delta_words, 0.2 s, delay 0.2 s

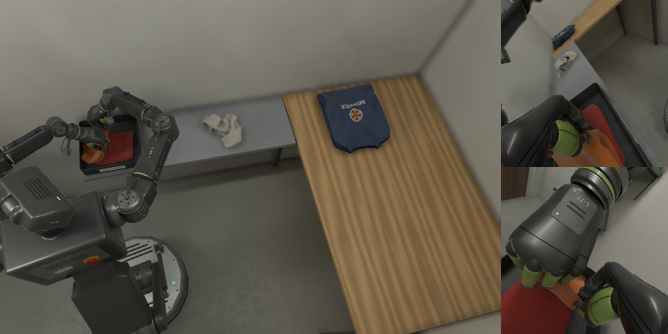R -595 1369 838, 0 100 0, -99 0 -16, 0, tips 20 33 124, 21 48 125, 6 45 124, -13 47 122, -28 49 110. L -576 1371 731, -1 100 0, -97 -1 -26, 0, tips 11 -38 124, 21 -50 125, 4 -52 127, -13 -47 122, -28 -49 110. Base. Camera 1477, 4 90 43, 100 -5 0

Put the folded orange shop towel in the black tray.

R right 16 down 8 away 5 tipaway 0t500532485i498480490m498492496r500501500l500500500 L right 15 down 9 away 1 tipaway 0t509466483i498519491m501513493r501504497l500500500 B500500500
